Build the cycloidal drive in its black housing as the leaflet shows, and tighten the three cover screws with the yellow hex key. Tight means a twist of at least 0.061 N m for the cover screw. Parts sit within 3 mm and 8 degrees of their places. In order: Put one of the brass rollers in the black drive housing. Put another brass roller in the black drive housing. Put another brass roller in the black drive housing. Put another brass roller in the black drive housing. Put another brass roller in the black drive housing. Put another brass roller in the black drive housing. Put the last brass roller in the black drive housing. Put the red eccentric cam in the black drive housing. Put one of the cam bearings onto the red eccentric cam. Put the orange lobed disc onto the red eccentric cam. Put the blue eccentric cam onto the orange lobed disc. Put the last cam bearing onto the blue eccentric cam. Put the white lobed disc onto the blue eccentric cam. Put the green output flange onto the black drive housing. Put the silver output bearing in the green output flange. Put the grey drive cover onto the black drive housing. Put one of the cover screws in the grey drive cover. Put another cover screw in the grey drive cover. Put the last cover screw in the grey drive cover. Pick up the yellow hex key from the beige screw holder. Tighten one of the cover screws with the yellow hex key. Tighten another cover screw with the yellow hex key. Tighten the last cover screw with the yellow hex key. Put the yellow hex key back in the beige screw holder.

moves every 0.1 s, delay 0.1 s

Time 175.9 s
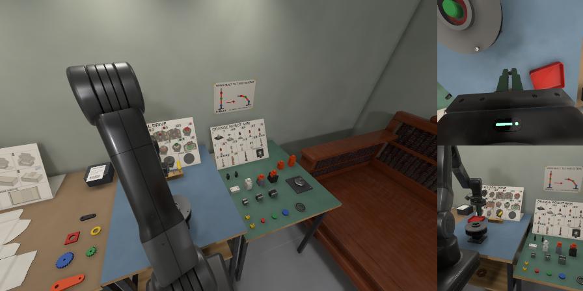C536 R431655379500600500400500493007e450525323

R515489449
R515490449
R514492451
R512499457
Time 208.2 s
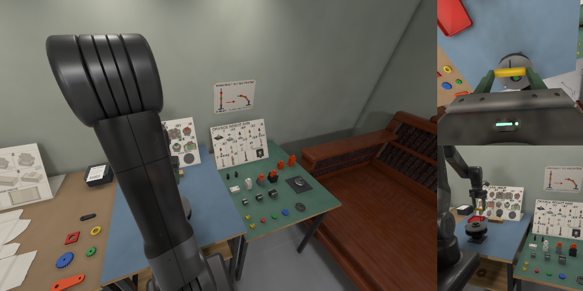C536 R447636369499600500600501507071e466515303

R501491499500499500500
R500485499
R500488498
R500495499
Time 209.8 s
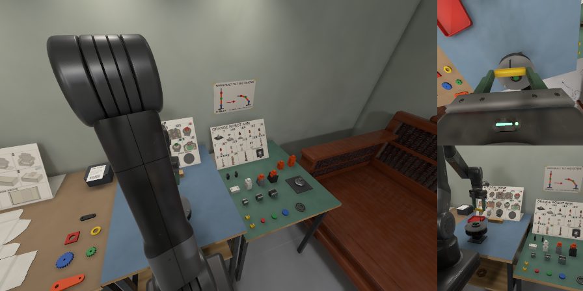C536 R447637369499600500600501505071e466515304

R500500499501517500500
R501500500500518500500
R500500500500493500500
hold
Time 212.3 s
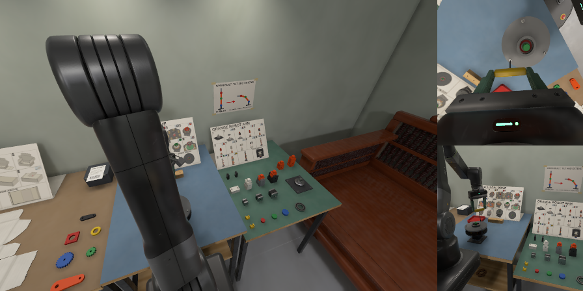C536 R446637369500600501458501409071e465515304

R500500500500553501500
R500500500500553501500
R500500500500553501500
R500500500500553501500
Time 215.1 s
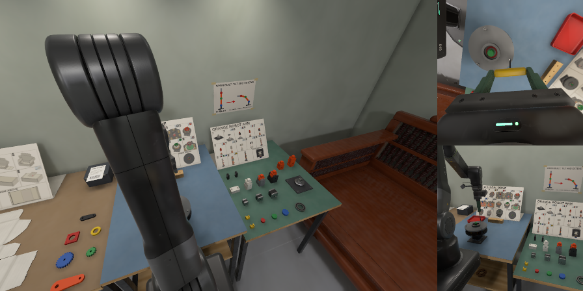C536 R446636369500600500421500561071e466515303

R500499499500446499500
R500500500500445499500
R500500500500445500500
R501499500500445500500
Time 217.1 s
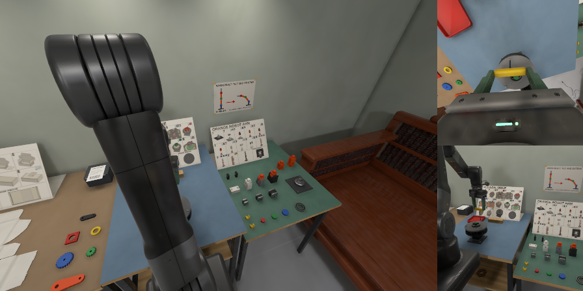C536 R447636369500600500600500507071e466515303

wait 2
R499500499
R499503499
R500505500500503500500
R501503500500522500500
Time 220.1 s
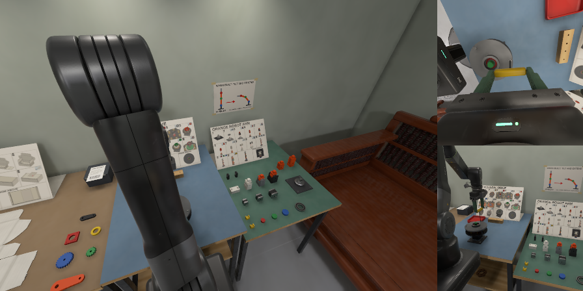C536 R446637369500600500486500599071e465515304

R500500499500551500500
R500500499500532500500
hold
R500500500500502500500
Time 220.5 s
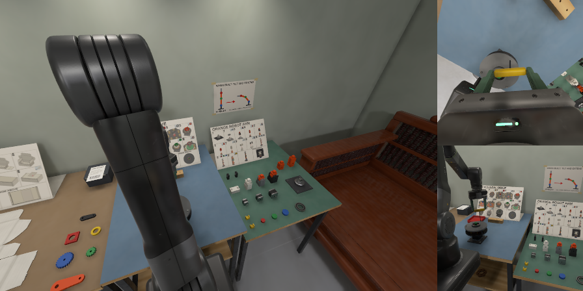C536 R446637369500600501551499586071e465515304

hold
hold
R500497499500477500500
R500495499500454500500
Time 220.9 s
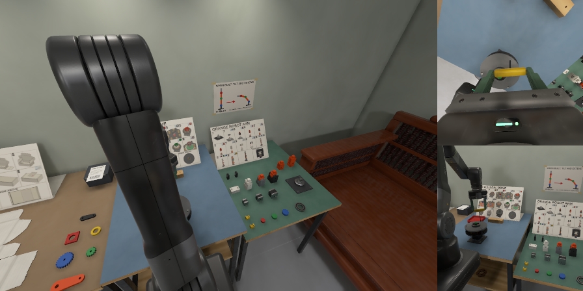C536 R446637369500600500553500585071e465515304

R501496500500445500500
R501498500500446500500
R500499500500446500500
R500500499500445500500
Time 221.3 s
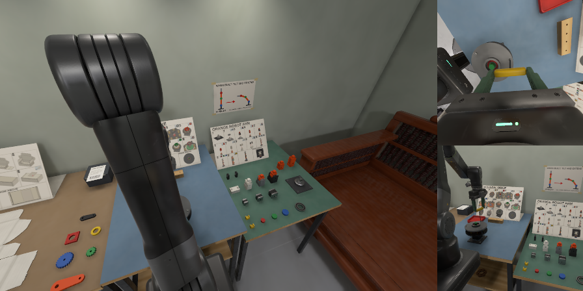C536 R446636369500600501481499598071e466515303

R500500499500445500500
R500500499500445500500
R500499500500445499500
R500499500500446499500
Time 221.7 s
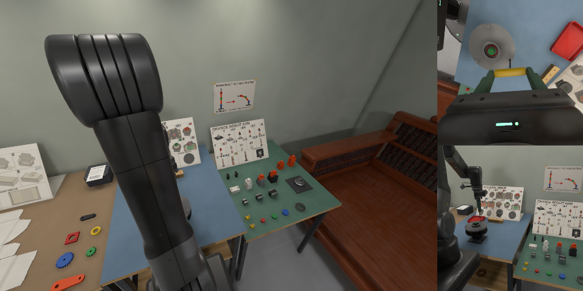C536 R446636369499600501415499553071e466515303

R500500499500446500500
R501500499500445500500
R501499500500445500500
R500499500500445500500
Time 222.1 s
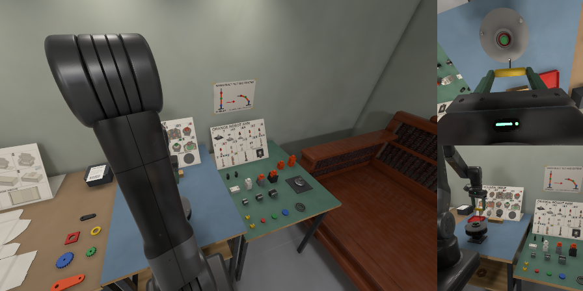C536 R446636369500600500403500474071e466515303

R500500499500445500500
R500500499501445499500
R500500499501445499500
R500499499500446500500
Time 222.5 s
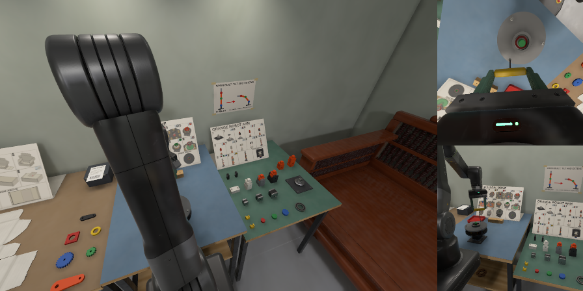C536 R446636369500600500454500411071e466515303

R501499500500446500500
R501499500500445500500
R501500499500445500500
R500500499500445500500
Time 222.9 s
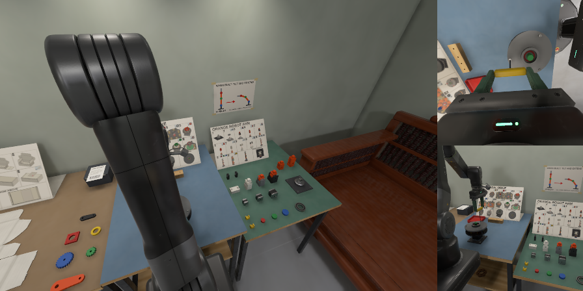C536 R446636369500600500533500406071e466515303

R500500500500445500500
R500499500501445500500
R501499500501445500500
R501499499500449500500
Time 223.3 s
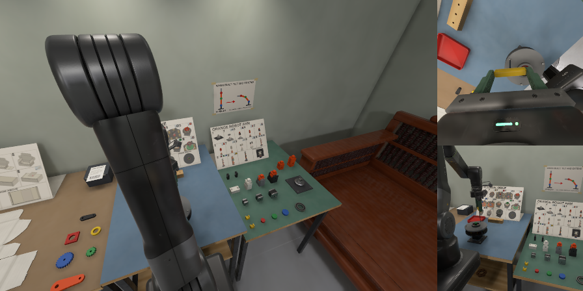C536 R446636369500600500592500460071e466515303

R500500499500468500500
hold
hold
R501499500500500500500
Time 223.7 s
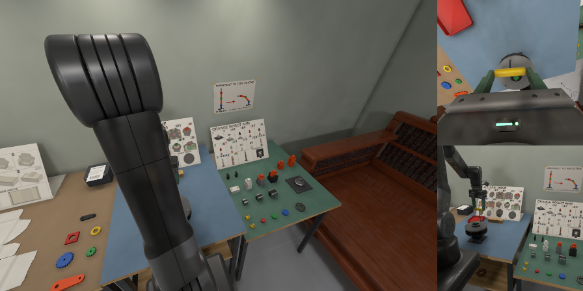C536 R446636369500600501600500508071e466515303

hold
hold
R500500499
R501501498
R501503498
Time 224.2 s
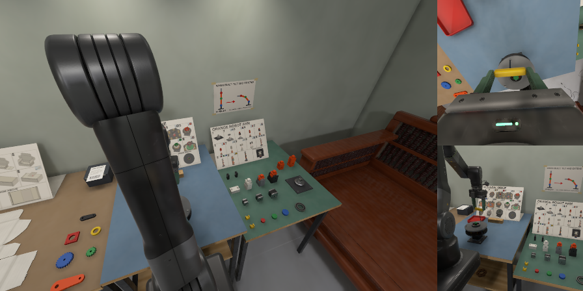C536 R446636369500600501600500508071e466515303

R500505499500503500500
R500504500500523500500
R500501499500544500500
R500501499500553500500
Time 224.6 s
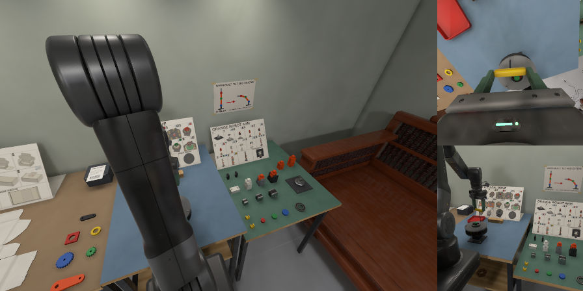C536 R446637369500600501600500494071e465515304

R500501499499552500500
R500501500499540501500
R500501499500527501500
R500501499500520500500
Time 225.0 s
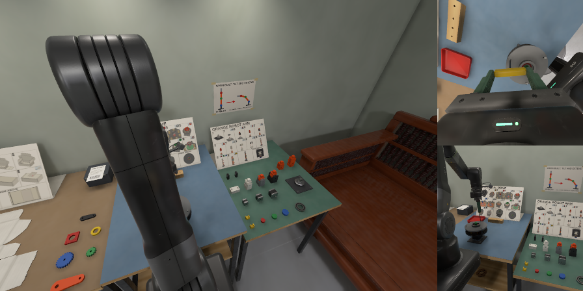C536 R446637369500600501572500431071e465515304

R500501499500519500500
R500501500499519500500
R500501499499521501500
R500500499500534501500
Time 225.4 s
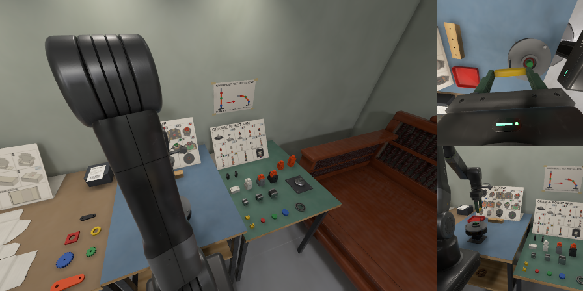C536 R446637369500600501549500413071e465515304

R500500499500545501500
R500500500500538500500
R500500500499526500500
R500500499500519500500
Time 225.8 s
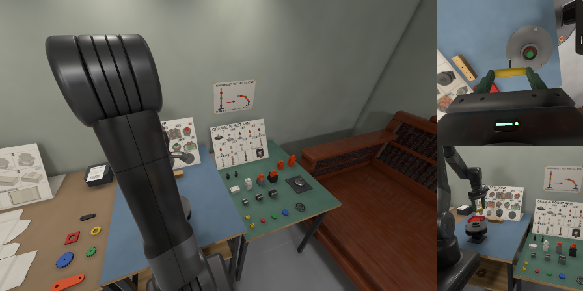C536 R446637369500600501498501400071e465515304

R500500499500518501500
R500500499500518501500
R500500500500521501500
R500500500500533500500
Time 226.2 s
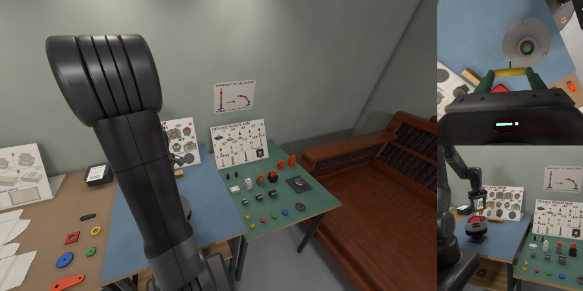C536 R446638369500600501470501405071e465515304

R500500500500547500500
R500500500500553501500
R500500499500554501500
R500500499500555501500
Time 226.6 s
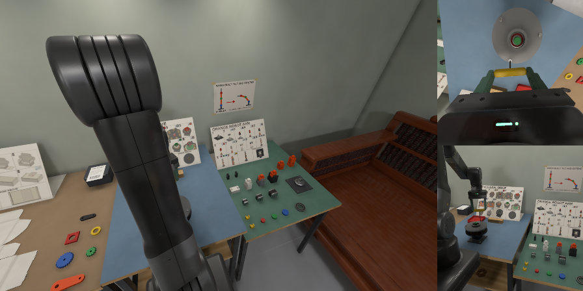C536 R446638369500600500419500441071e465515304

R500500500500555501500
R500500500500555501500
R500500500500555500500
R500500499500555500500
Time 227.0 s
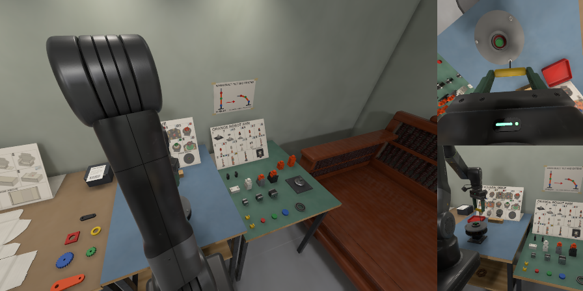C536 R446638369500600500402500519071e465515304

R501500499500555501500
R501500499500555501500
R500500499500555500500
R500500499500554500500
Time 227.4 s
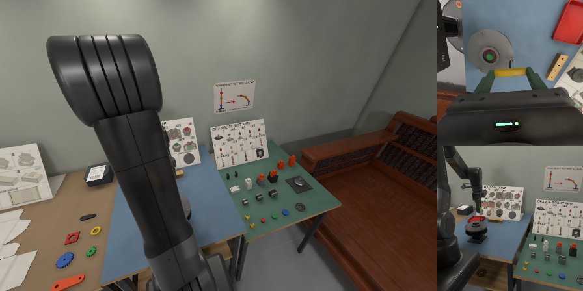C536 R446638369500600500448499585071e465515304

R500500499500554500500
R501500499500555501500
R501500499500551501500
R500500499500532500500
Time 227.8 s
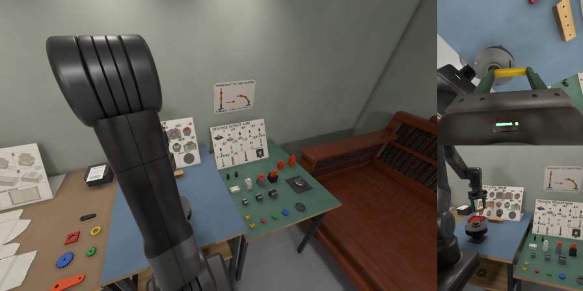C536 R446638369500600501526499596071e465515304

R500500500500512500500
hold
hold
R500497499500477500500
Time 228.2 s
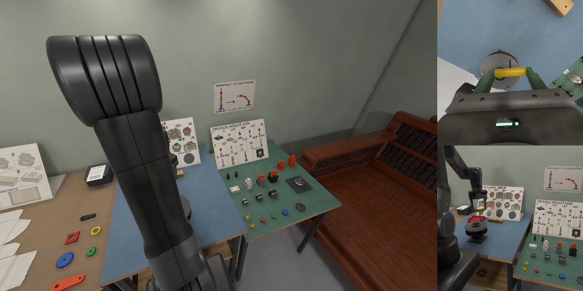C536 R446638369500600501553500585071e465515304

R500495499500454499500
R500496499500446499500
R500498500500446500500
R500499500500445500500
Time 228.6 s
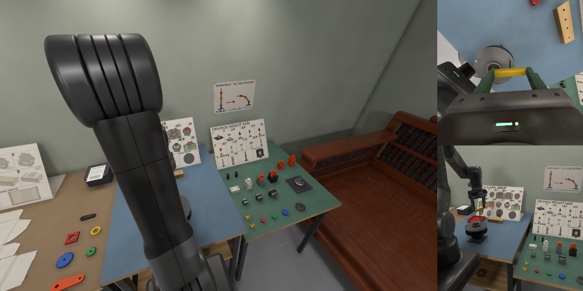C536 R446636369500600501502499600071e466515303

R501500500500445500500
R501500499500445500500
R500500499500446500500
R500499499500446499500
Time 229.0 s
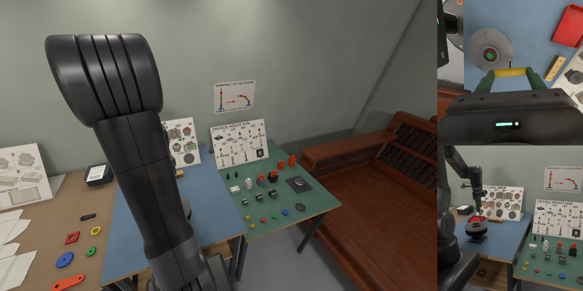C536 R446636369500600501428499569071e466515303

R500499499500445499500
R500500499500445500500
R501500500500445500500
R501500500500445499500
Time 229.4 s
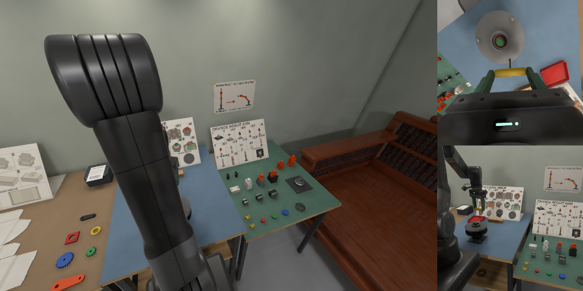C536 R446636369500600500400500495071e466515303

R500499499500445499500
R500499499500446500500
R501499500500446500500
R501500500500445500500
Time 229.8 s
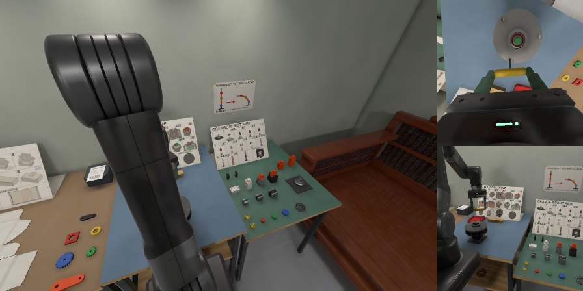C536 R446636369500600500436500423071e466515303

R500500499500445500500
R500500499500445500500
R500499499501445500500
R500499500501445500500
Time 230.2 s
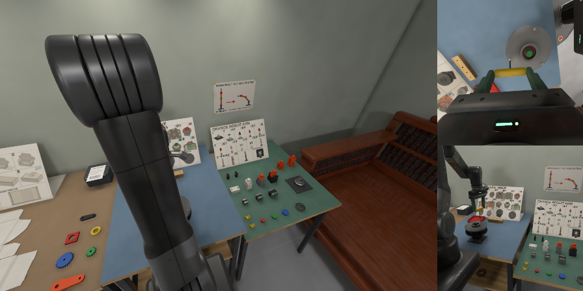C536 R446636369500600500513500401071e466515304

R501499499500445500500
R501500499500446499500
R500500500500446500500
R500500500500445500500
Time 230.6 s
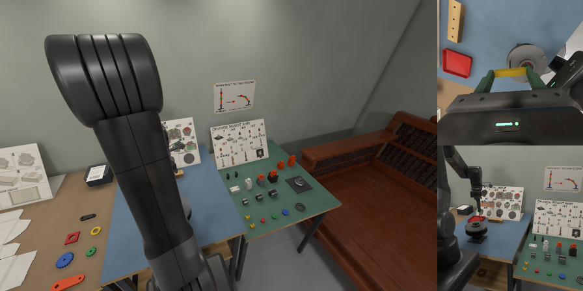C536 R446636369500600500581500442071e466515303

R501499500500449500500
R501499499500468500500
hold
R500500499500498500500
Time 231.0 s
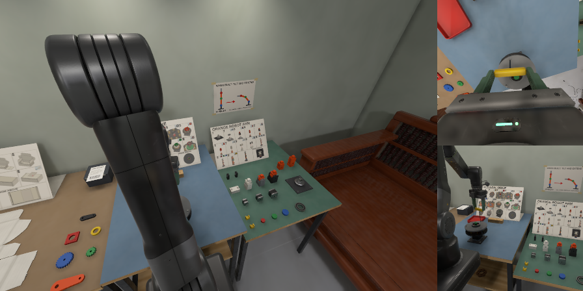C536 R446636369500600500600500506071e466515303

hold
hold
R500500500
R500501500
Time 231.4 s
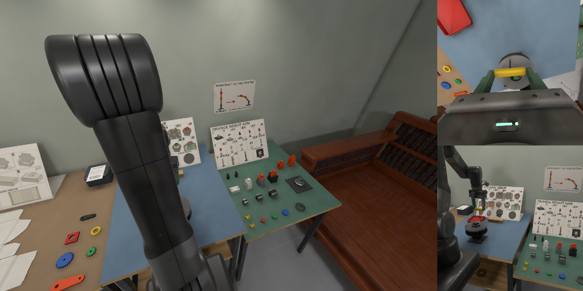C536 R446636369500600500600500508071e466515303

R500503500
R501504500500504500500
R501503499500523500500
R500501499500543501500
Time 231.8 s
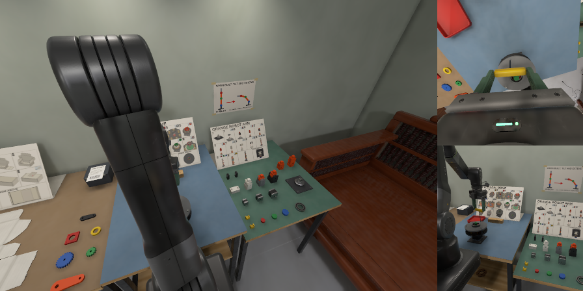C536 R446638369500600500600500501071e465515304

R500501499500552500500
R500501499500552500500
R500501499500540500500
R500501499500527500500
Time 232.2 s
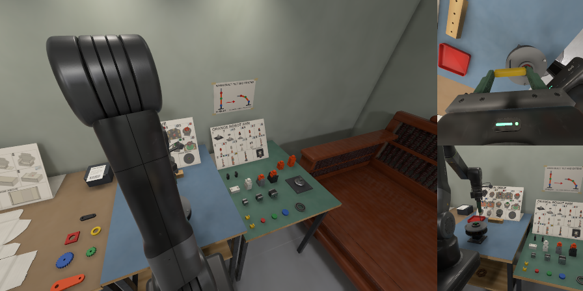C536 R446638369500600501575500434071e465515304

R500501500500520500500
R500501500500519501500
R500501499500519501500
R500501499500521500500
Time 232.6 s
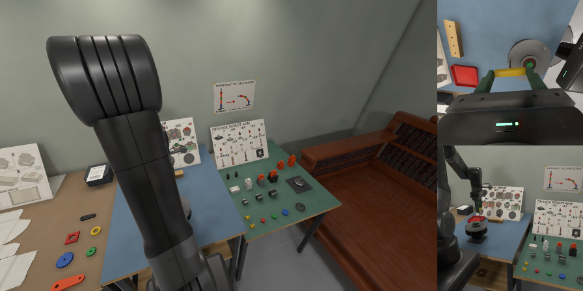C536 R446638369500600501552501415071e465515304

R500501499500533500500
R500500500500547501500
R500500500500554501500
R500500500499555501500
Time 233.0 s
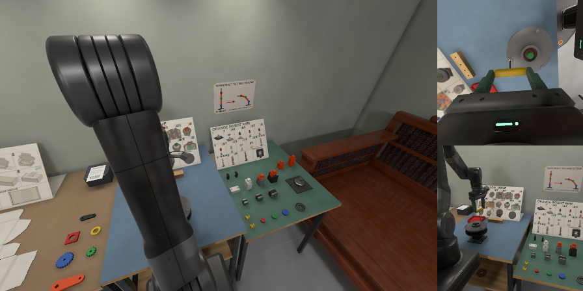C536 R446638369500600501499501400071e465515304

R500500500500555501500
R500500499500555500500
R500500499500554500500
R500500500500554501500
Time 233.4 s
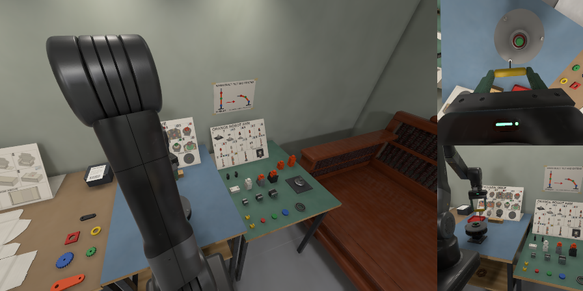C536 R446638369500600501426501433071e465515304

R500500500500555501500
R500500500500555501500
R500500499500555500500
R500500499500555501500
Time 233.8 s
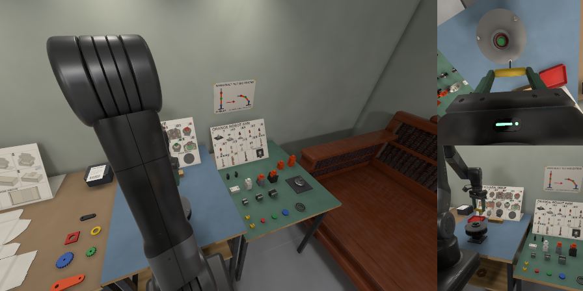C536 R446638369500600500400500509071e465515304

R500500499500555501500
R500500500500555501500
R500500500500554500500
R500500500500554501500
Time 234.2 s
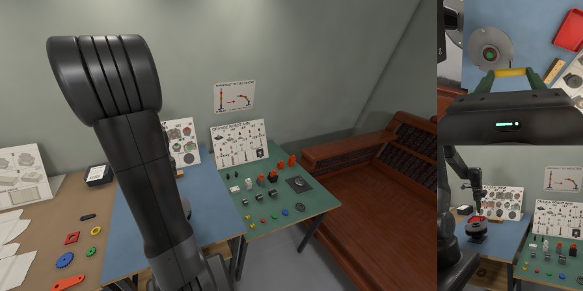C536 R446638369500600500439500579071e465515304

R501500499500555501500
R500500499500555501500
R500500499500555500500
R500500499500551500500
